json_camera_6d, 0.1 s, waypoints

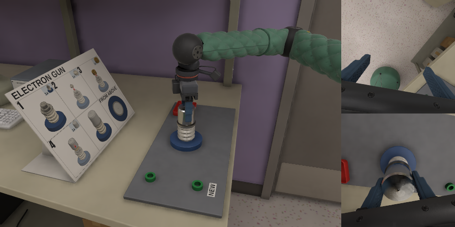R 51 -2 874, 1 87 49, 11 49 -86, 56. L -274 117 295, 2 87 49, -10 -49 87, 110. Camera 557, -2 -87 -49
{"right": {"position": [0.051, -0.002, 0.874], "rotation": [0.994, -0.068, 0.090, 0.112, 0.490, -0.865], "gripper": 0.056}, "left": {"position": [-0.274, 0.117, 0.295], "rotation": [-0.995, 0.066, -0.081, -0.103, -0.488, 0.867], "gripper": 0.110}}

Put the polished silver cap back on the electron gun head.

{"right": {"position": [0.052, -0.002, 0.875], "rotation": [0.704, 0.342, -0.622, -0.710, 0.358, -0.607], "gripper": 0.046}, "left": {"position": [-0.274, 0.117, 0.295], "rotation": [-0.995, 0.066, -0.081, -0.103, -0.489, 0.866], "gripper": 0.110}}
